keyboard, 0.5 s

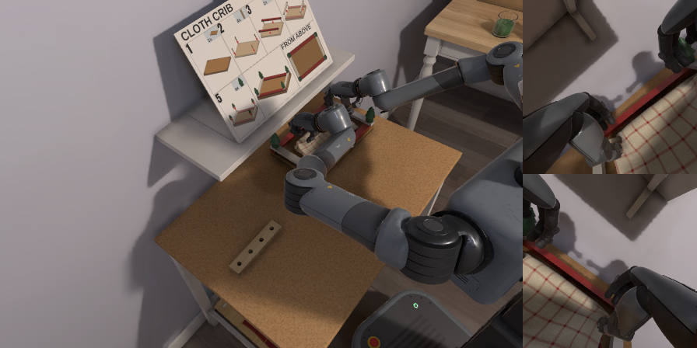R 184 972 1092, -14 98 13, -70 -19 69, 34, tips 17 22 123, 26 72 124, 6 72 125, -13 41 67. L 58 972 960, -15 98 12, 70 19 -69, 34, tips 17 -22 124, 26 -72 125, 6 -72 124, -13 -40 67. Base. Camera 1058, -7 77 63, 100 9 0

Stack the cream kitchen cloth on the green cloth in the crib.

R> d2 r9 s1 L> d2 r9 s2
